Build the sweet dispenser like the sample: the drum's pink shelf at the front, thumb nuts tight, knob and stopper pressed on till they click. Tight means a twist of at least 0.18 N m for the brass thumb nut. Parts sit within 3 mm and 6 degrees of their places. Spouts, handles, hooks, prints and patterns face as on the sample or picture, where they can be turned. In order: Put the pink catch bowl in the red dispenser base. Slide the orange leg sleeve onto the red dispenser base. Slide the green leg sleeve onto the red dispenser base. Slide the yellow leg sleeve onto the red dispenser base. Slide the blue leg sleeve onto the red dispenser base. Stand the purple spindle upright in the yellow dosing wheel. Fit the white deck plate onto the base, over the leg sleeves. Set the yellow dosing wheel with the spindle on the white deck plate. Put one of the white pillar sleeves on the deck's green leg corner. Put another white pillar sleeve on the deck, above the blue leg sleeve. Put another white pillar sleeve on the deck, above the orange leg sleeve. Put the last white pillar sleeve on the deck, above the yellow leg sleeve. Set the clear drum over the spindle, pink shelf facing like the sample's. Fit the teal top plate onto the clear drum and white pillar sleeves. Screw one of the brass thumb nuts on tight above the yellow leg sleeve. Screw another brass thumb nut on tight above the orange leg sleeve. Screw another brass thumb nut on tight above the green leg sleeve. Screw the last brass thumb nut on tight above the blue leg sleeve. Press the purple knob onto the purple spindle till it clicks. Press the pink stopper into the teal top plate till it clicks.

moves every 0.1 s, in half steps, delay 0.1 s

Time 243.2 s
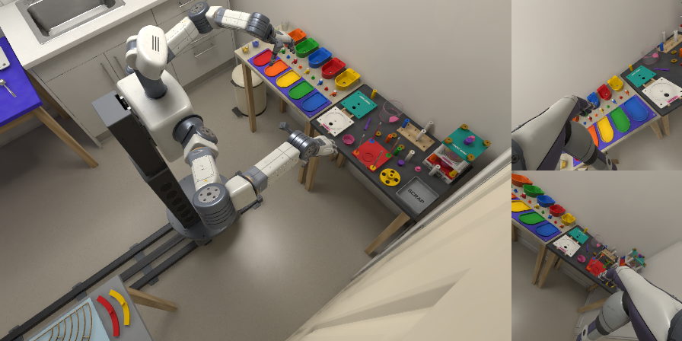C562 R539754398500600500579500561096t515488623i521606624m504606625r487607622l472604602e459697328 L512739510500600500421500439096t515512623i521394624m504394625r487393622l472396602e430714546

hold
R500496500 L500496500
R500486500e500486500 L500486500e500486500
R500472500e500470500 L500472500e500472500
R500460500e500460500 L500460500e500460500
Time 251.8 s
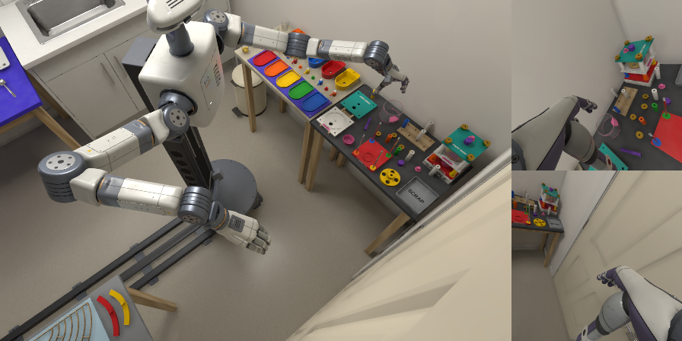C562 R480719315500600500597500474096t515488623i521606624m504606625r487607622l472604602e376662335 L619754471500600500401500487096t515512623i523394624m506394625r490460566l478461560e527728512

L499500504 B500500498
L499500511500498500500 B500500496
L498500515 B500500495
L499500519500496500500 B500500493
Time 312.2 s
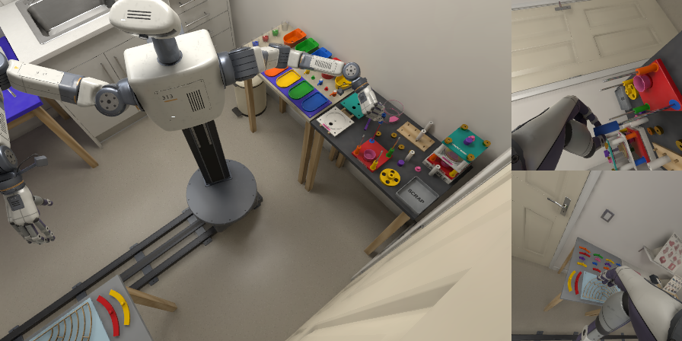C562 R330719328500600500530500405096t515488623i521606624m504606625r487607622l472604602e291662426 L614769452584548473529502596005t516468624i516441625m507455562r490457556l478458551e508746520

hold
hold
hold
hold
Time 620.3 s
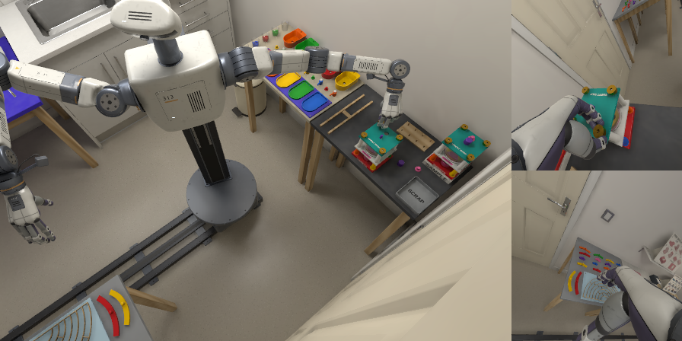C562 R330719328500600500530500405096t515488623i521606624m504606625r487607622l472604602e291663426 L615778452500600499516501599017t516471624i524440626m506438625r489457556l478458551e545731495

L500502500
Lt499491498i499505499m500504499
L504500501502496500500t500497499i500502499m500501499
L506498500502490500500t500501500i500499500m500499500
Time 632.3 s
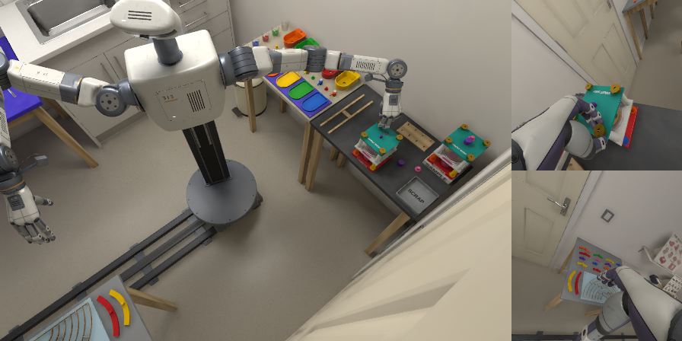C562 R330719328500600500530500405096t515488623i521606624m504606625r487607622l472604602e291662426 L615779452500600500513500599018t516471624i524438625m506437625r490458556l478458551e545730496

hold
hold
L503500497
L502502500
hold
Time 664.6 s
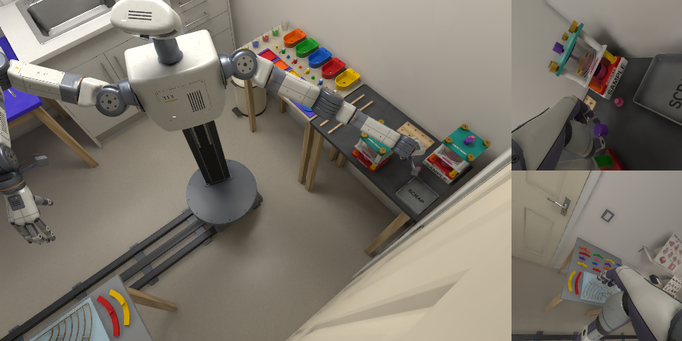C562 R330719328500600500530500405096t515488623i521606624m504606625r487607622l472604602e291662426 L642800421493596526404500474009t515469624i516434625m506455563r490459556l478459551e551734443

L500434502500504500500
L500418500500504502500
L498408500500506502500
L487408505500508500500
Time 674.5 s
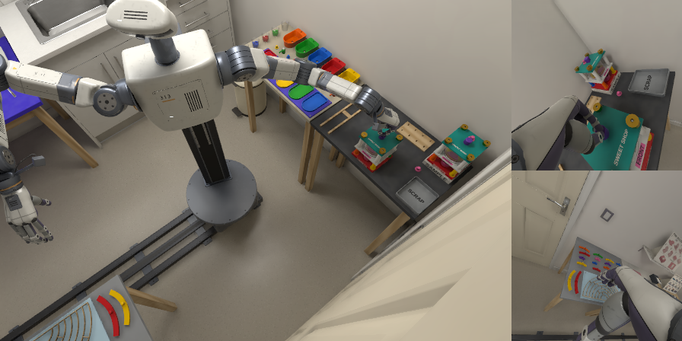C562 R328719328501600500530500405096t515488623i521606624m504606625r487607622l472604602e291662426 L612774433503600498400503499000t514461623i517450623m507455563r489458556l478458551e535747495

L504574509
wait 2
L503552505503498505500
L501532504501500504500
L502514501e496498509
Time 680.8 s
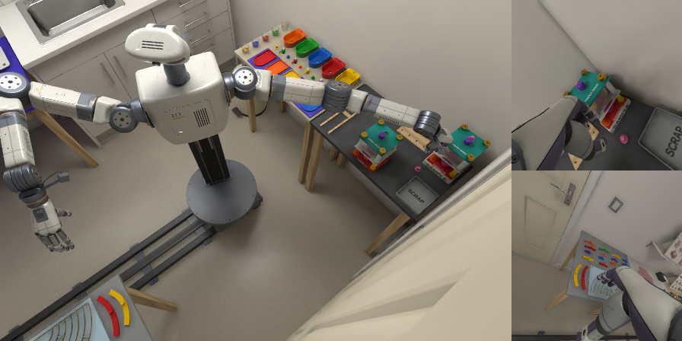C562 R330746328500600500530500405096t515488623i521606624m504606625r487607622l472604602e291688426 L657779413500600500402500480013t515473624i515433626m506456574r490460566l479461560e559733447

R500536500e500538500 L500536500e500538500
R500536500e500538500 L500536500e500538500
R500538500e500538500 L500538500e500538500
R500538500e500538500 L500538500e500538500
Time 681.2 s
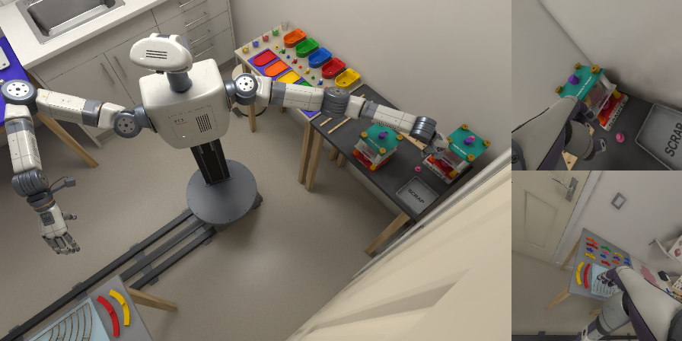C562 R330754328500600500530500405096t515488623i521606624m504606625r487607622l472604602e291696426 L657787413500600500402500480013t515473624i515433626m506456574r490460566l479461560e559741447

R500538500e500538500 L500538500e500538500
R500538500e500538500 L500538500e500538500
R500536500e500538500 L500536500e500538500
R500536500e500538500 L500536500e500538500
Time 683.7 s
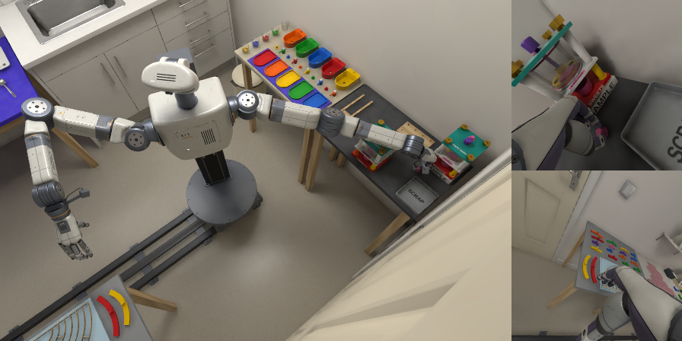C562 R330772328500600500530500405096t515488623i521606624m504606625r487607622l472604602e291716426 L659814414500600500402500479003t515467625i516442627m506456574r490460566l479461560e558762441

Lt501489496i502511495m500500497r500500497l500500497
Lt501488496
Lt501488496i502511496m500500497r500500497l501500497
L500498500m500500497r500500497
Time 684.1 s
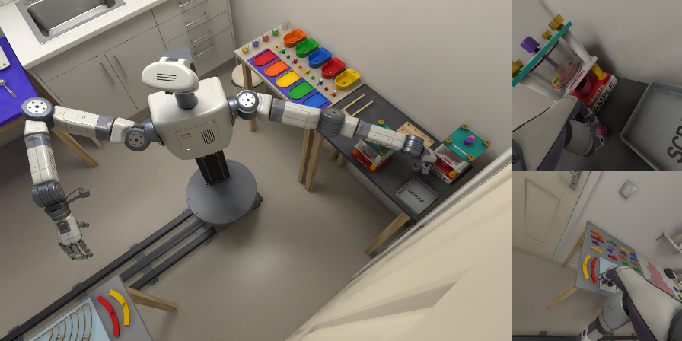C562 R330772328500600500530500405096t515488623i521606624m504606625r487607622l472604602e291716426 L659814414500600500402500479001t515466624i516443625m506456571r490460564l479461557e558762441

L497494497t501489497i502512496m500500497l501499498
L493488496m500500497r500500497l500500498
L493482496
R500500500 L495484495m500500497r500499497l500500498
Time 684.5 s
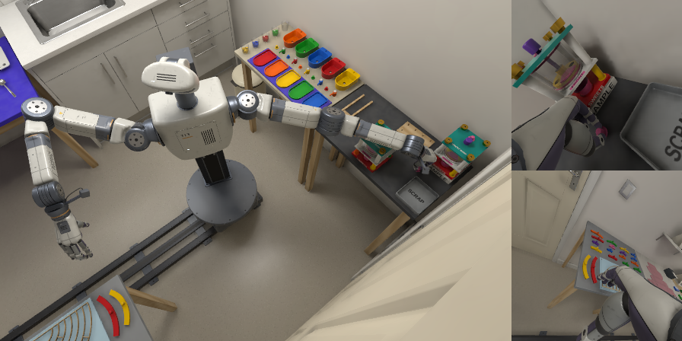C562 R330772328500600500530500405096t515488623i521606624m504606625r487607622l472604602e291716426 L658812413500600500402500479001t515466624i516443625m506456568r490460560l479460554e559763444

L497492497498500500500
Lm500500497r500499498l500499498
hold
Lt502489497m500499498r500499498l500499499
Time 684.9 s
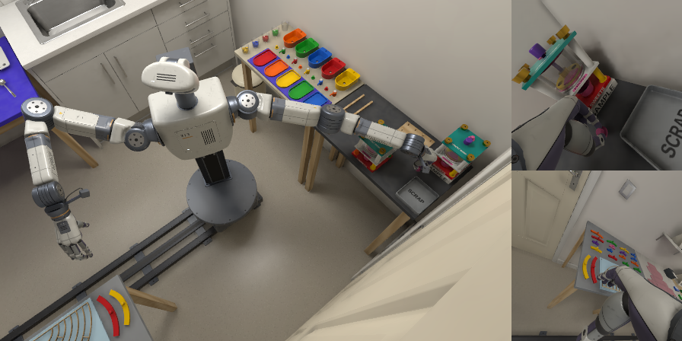C562 R330772328500600500530500405096t515488623i521606624m504606625r487607622l472604602e291716426 L658811413500600499402500479001t515466624i516443625m506456564r490459557l478459552e559762445

R500498500 L500498500
R500490500e500490500 L500492500e501490504
R500480500e500478500 L500480500e501480504
R500470500e500468500 L500470500e500470502
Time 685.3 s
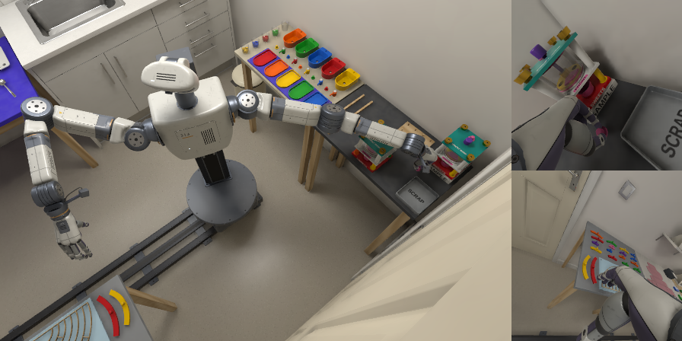C562 R330770328500600500530500405096t515488623i521606624m504606625r487607622l472604602e291714426 L658808413500600499402500479002t516466624i516443626m506455563r490458556l478459551e559760446

R500462500e498466500 L500462500e500464502
R500454500e498464500 L500454500e500460502
R500454500e498462500 L500454500e500460502
R500460500e500460500 L500460500e500462500
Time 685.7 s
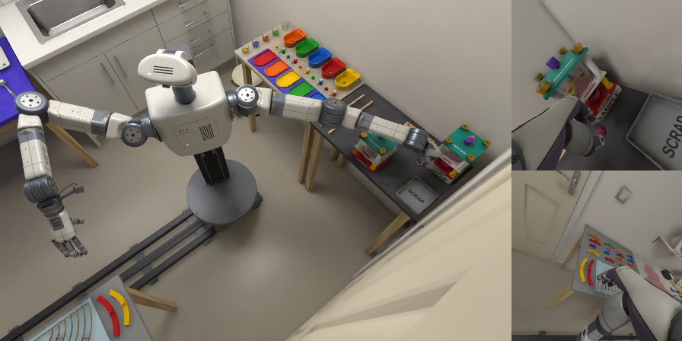C562 R330760328500600500530500405096t515488623i521606624m504606625r487607622l472604602e291706426 L658798413500600499402500479002t516466624i516443626m506455563r490458556l478459551e559752446

R500464500e500462500 L500462500e500462500
R500460500e500462500 L500460500e500462500
R500462500e500462500 L500462500e500462500
R500464500e500460500 L500464500e500462500
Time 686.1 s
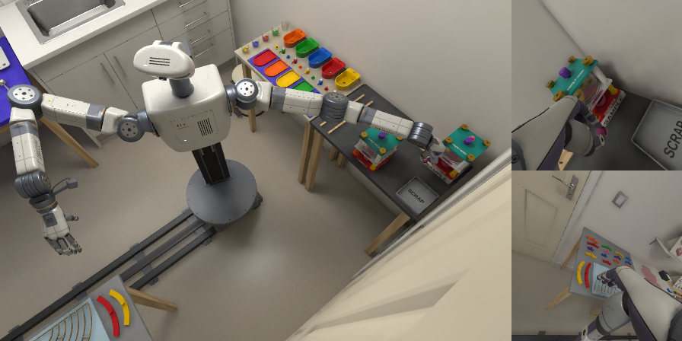C562 R330752328500600500530500405096t515488623i521606624m504606625r487607622l472604602e291698426 L658791413500600499402499479002t516466624i516443626m506455563r490458556l478459551e559743446

R500466500e500462500 L500466500e500464500
R500464500e500464500 L500464500e500464500
R500464500e500464500 L500464500e500464500
R500464500e500464500 L500464500e500464500
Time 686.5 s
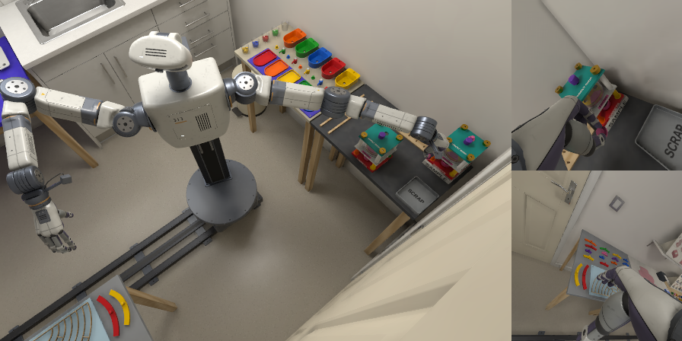C562 R330744328500600500530500405096t515488623i521606624m504606625r487607622l472604602e291690426 L658783413500600499402499479002t516466624i516443626m506455563r490458556l478459551e559735446

R500462500e500464500 L500464500e500464500
R500464500e500464500 L500464500e500464500
R500466500e500464500 L500464500e500464500
R500464500e500462500 L500462500e500462500
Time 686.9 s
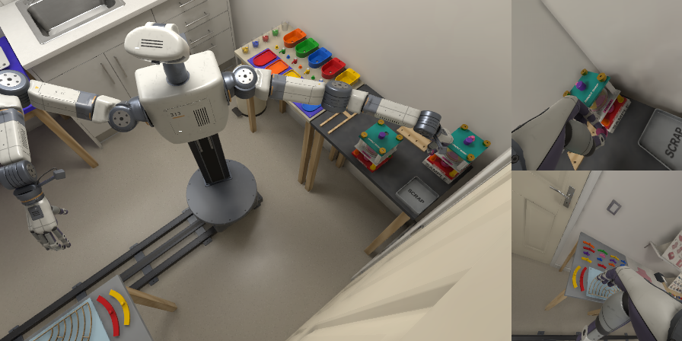C562 R330736328500600500530500405096t515488623i521606624m504606625r487607622l472604602e291682426 L658775413500600499402499479002t516466624i516443626m506455563r490458556l478459551e559727446

R500462500e500462500 L500462500e500462500
R500460500e500462500 L500462500e500462500
R500464500e500464500 L500464500e500464500
R500464500e500464500 L500464500e500464500
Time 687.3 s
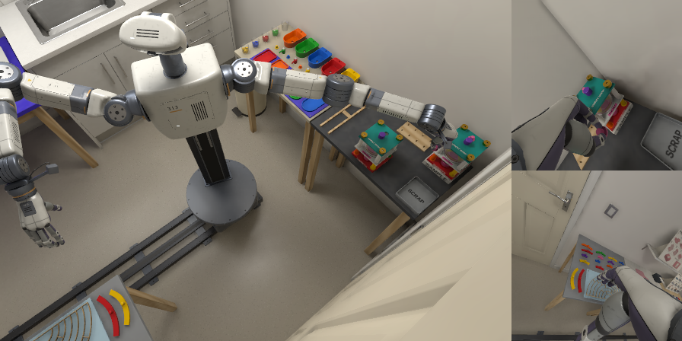C562 R330728328500600500530500405096t515488623i521606624m504606625r487607622l472604602e291674426 L658767413500600499402499479002t516466624i516443626m506455563r490458556l478459551e559719446

R500464500e500464500 L500464500e500464500
R500464500e500464500 L500464500e500464500
R500468500e500464498 L500468500e500466500
R500476500e500464498 L500476500e500468498
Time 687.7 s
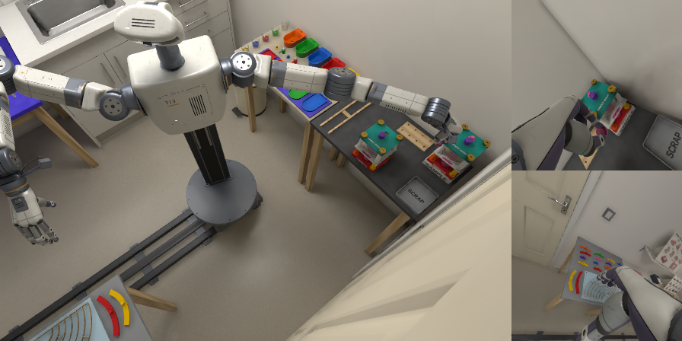C562 R330720328500600500530500405096t515488623i521606624m504606625r487607622l472604602e291666426 L658758413500600499402499479002t516466624i516443626m506455563r490458556l478459551e559711446

R500486500e500474498 L500486500e500478498
hold
hold
hold
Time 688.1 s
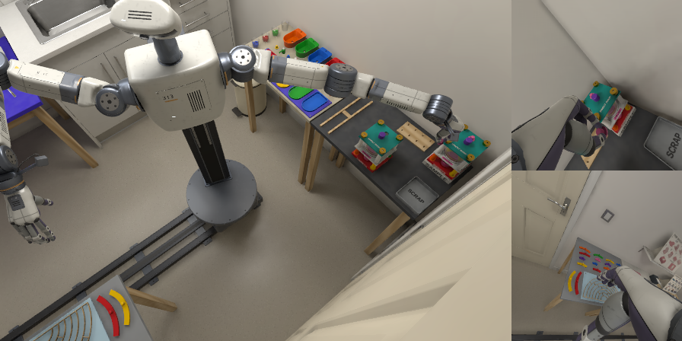C562 R330719328500600500530500405096t515488623i521606624m504606625r487607622l472604602e291662426 L658757413500600499402499479002t516466624i516443626m506455563r490458556l478459551e559709446

hold
hold
L490504509500506500500
R500500500 L478508518500514498500
L462512530500520498500
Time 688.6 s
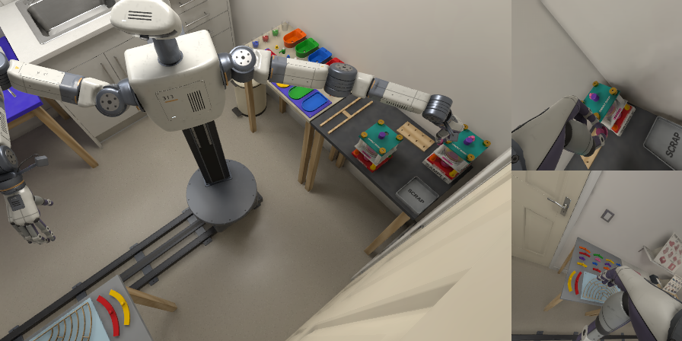C562 R330719327500600500530500405096t515488623i521606624m504606625r487607622l472604602e291662426 L656758414500600500402500482002t516466624i516443626m506455563r490458556l478459551e560710455

L448514538500528500500
L438516542500534500500
L432518542500536502500
L426520543500538502500
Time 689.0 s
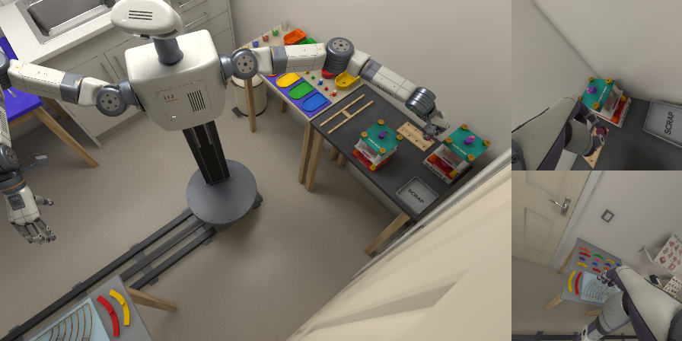C562 R330719328500600500530500405096t515488623i521606624m504606625r487607622l472604602e291662426 L645762422501600500400501504002t516466624i516443626m506455563r490458556l478459551e558698480

L427522545499538502500e472404563
L430522549499536502500e469416549
L432522550499536502500e472434538
L437524547500534502500
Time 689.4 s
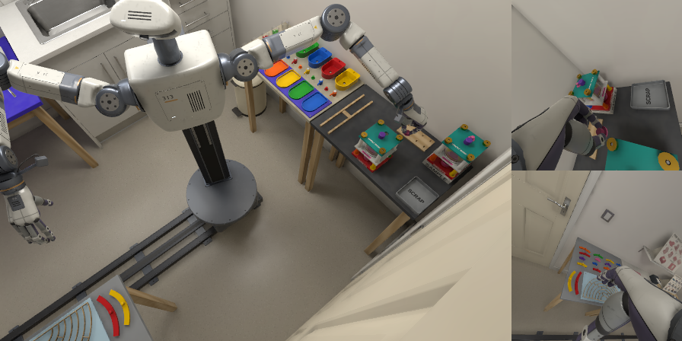C562 R330719328500600500530500405096t515488623i521606624m504606625r487607622l472604602e291662426 L630766432501600500405501531002t516466624i516443626m506455563r490458556l478459551e552679491

L446526538500530500500
L463532524500522500500
L480536511500514502500
L493526504500508502500
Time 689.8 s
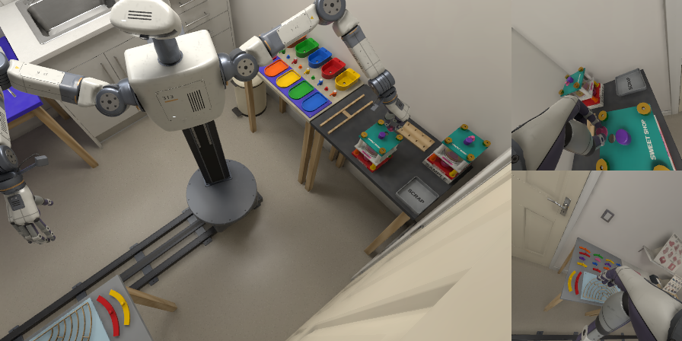C562 R330719328500600500530500405096t515488623i521606624m504606625r487607622l472604602e291662426 L620772439501600500413501549002t516466624i516443626m506455563r490458556l478459551e549675494

hold
Lt502488496i501511496m500500499r500499499l500499499
hold
hold
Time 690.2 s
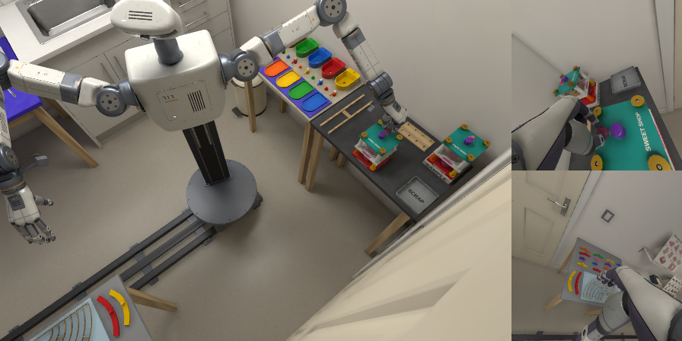C562 R330719328500600500530500405096t515488623i521606624m504606625r487607622l472604602e291662426 L620775439500600500414500551002t516466624i516443625m506455563r490458556l478458551e550676494

hold
L502502500
L501504498498500500500
L500506498
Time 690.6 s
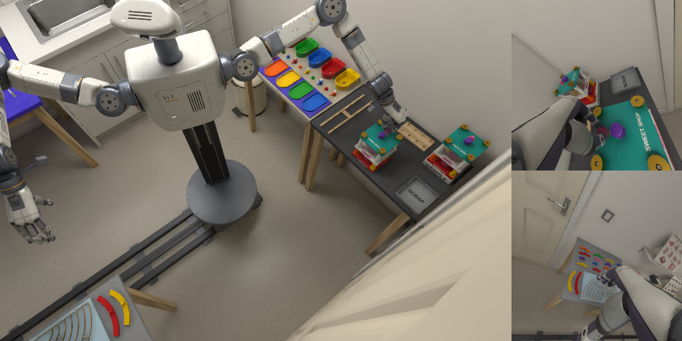C562 R330719328500600500530500405096t515488623i521606624m504606625r487607622l472604602e291662426 L620775439500600500414500551002t516466624i516443625m506455563r490457555l478458550e550676494

L500508498
L500510500
L500512500
L500510500
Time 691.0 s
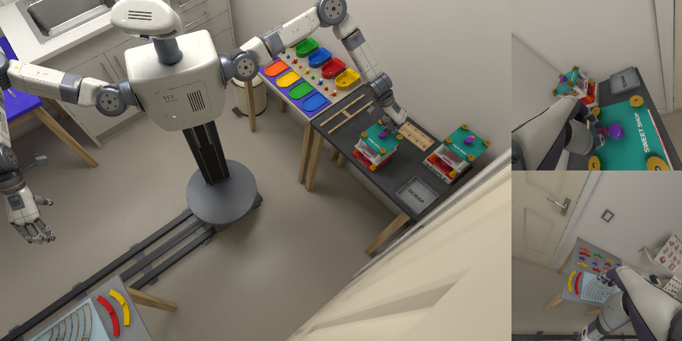C562 R330719328500600500530500405096t515488623i521606624m504606625r487607622l472604602e291662426 L620777439500600499414500551002t516466624i516443625m506455563r490457555l478458550e550677493

L500510500
L500506502
L500504500
L500500500
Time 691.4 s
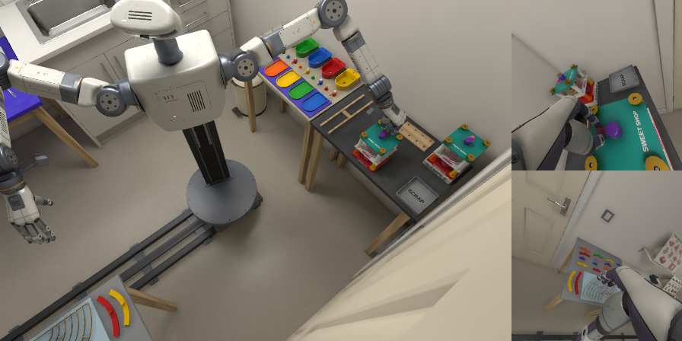C562 R330719328500600500530500405096t515488623i521606624m504606625r487607622l472604602e291662426 L620778439500600499414500551002t516466624i516443625m506455563r490457555l478458550e551678493

hold
hold
L500506500t501484495i503517494r499500501l501500501
L500512500t501481493i503519492
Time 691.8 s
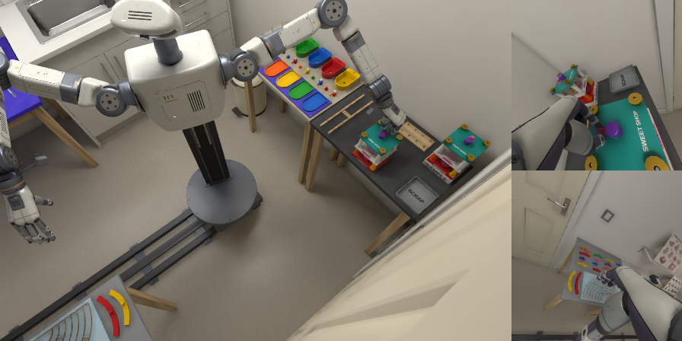C562 R330719328500600500530500405096t515488623i521606624m504606625r487607622l472604602e291662426 L620779439500600499414501551002t516466624i516443626m506455563r490457556l478458551e551678493

L500516500
L500522500r500499499
L500528500
L500532500
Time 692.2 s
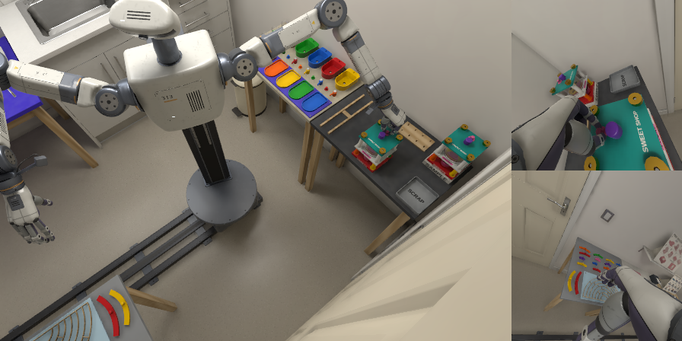C562 R329719328500600500530500405096t515488623i521606624m504606625r487607622l472604602e291662426 L620779439501600499414502551002t516466624i516444625m506455562r490457556l478458551e551679492

Li504519492
hold
hold
hold
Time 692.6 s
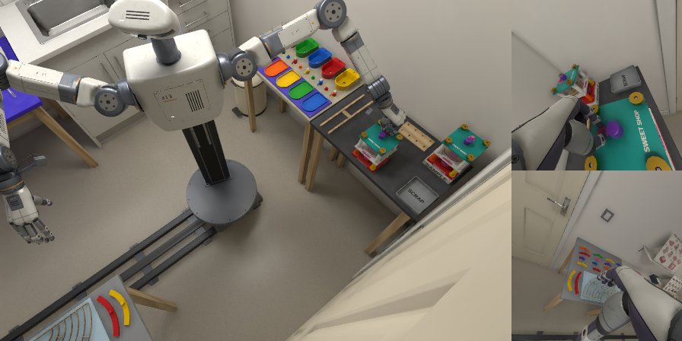C562 R329719328500600500530500405096t515488623i521606624m504606625r487607622l472604602e291662426 L620779439502600498414502551000t516465624i526445625m506455562r490457556l478458551e551679492

L502522500
L506512500500500500500
L509504504
L509498504i494513494
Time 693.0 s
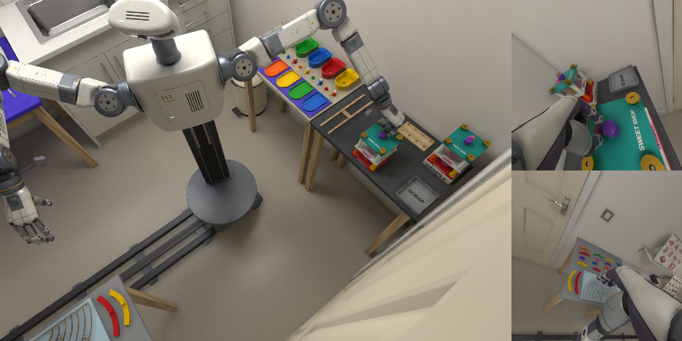C562 R330719328500600500530500405096t515488623i521606624m504606625r487607622l472604602e291662426 L619779439501600498414502551000t512463623i526449624m506455562r490457556l478458551e551678493

L509496504
L509494504
L510496506t505487496
Lt503492498i498509496m500500501r500501501l500501500
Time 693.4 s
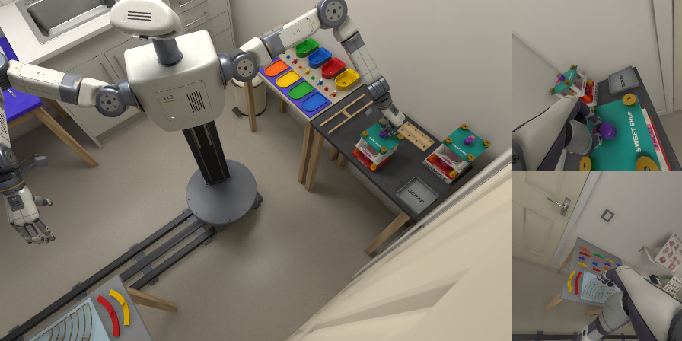C562 R330719327500600500530500405096t515488623i521606624m504606625r487607622l472604602e291662426 L619779438501600498414502551000t516460622i520451624m506455562r490457556l478458551e551678493

Lt500490497i499508496m500500502l500501501
Lt500489496i500510496
Lt501488496
L503500503t500493498i500504498m500501503r500500502l501500502
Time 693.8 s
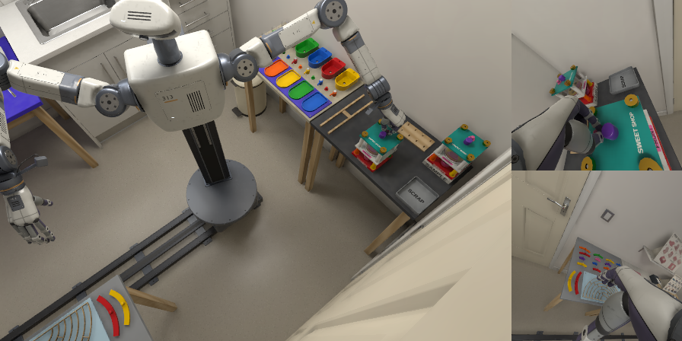C562 R330719327500600500530500405096t515488623i521606624m504606625r487607622l472604602e291662426 L619779438501600498414502551000t516461623i519451624m506455564r490458557l478459552e551678493

L500500500500500500500t499503500i498493500m500501507r500501504l500500502
L502500501t499510501i497485501m500502508r500502507l500501504
Lt499511501i497484502m500500507
Lt498510501i497487502m500500502r500501505
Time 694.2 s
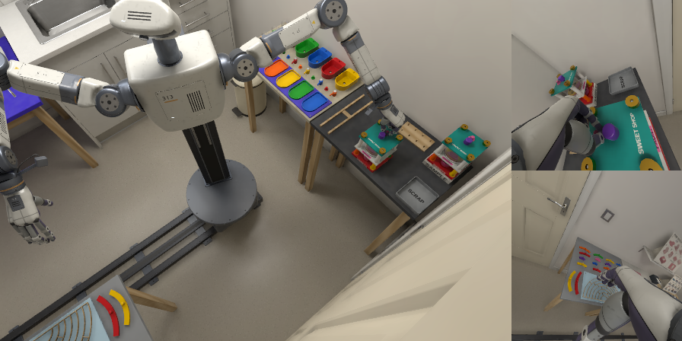C562 R330719328500600500530500405096t515488623i521606624m504606625r487607622l472604602e291662426 L619778438501600498414502551003t516467624i516441624m506457572r490459563l478460555e551678493

Lt499504501i499496501m500500501r500500502l500500502
Lt500501500m500500501
Lt500499500r500500501
L500500498l501500501
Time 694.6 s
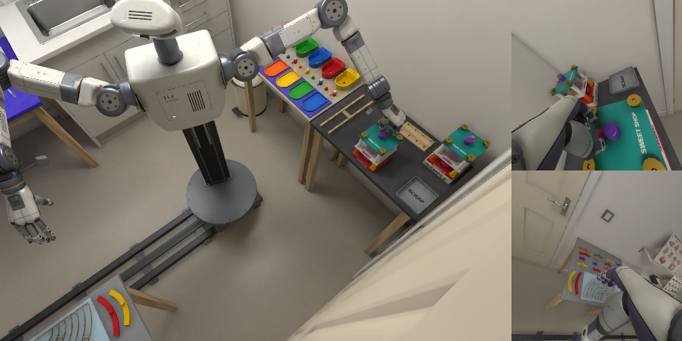C562 R330719328500600500530500405096t515488623i521606624m504606625r487607622l472604602e291662426 L619778438501600498414502551012t515473624i515434626m506457574r490460566l478460558e551678493

L500500498t500499500
hold
Ll500501501
hold
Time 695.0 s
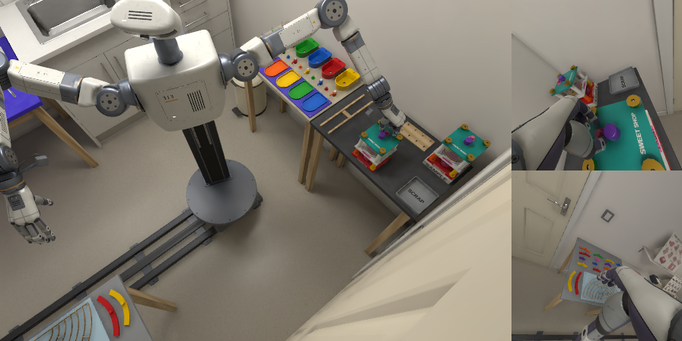C562 R330719328500600500530500405096t515488623i521606624m504606625r487607622l472604602e291662426 L619778438501600498414502551011t515472624i515434626m506456574r490460566l478461559e551678493

hold
L500484500
L496466501t500505500i500495500
L483452504t500517500i500483500
L465446509t500523500i500478500
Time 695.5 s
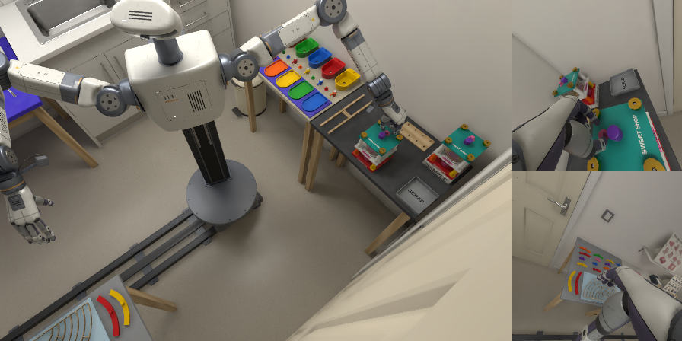C562 R330719328500600500530500405096t515488623i521606624m504606625r487607622l472604602e291662426 L618772438501600498414502551020t515478625i515428626m506456575r490460566l478461559e548673495

L448442513
L436446516
L436454516
L448464513
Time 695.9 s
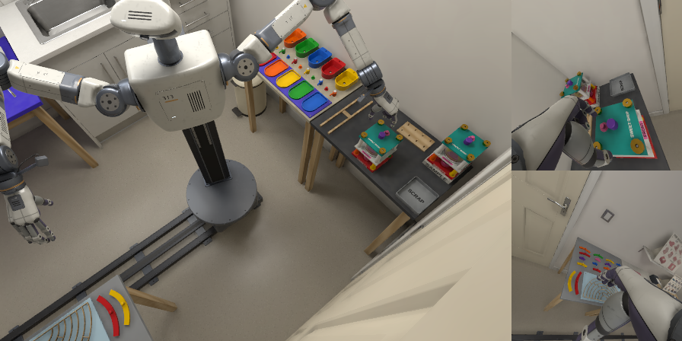C562 R330719328500600500530500405096t515488623i521606624m504606625r487607622l472604602e291662426 L604759442501600498414502551047t515496624i515411626m506456575r490460566l478461559e539662502

L463476509
L476486504
hold
L498500500
